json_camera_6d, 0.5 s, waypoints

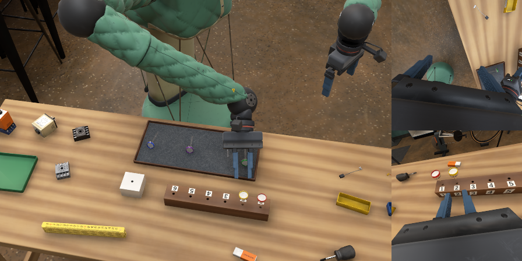R 134 125 1290, 0 100 -9, -100 1 5, 26. L 409 -142 1300, 4 63 77, -72 55 -42, 110. Camera 1165, -3 -63 -77
{"right": {"position": [0.134, 0.125, 1.290], "rotation": [-0.053, -0.093, -0.994, -0.999, 0.007, 0.053], "gripper": 0.026}, "left": {"position": [0.409, -0.142, 1.300], "rotation": [0.694, 0.542, -0.473, -0.719, 0.555, -0.419], "gripper": 0.110}}

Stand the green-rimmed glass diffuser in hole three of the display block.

{"right": {"position": [0.146, 0.064, 1.342], "rotation": [-0.069, 0.511, -0.857, -0.997, -0.013, 0.072], "gripper": 0.023}, "left": {"position": [0.410, -0.140, 1.301], "rotation": [0.694, 0.541, -0.474, -0.719, 0.554, -0.420], "gripper": 0.110}}
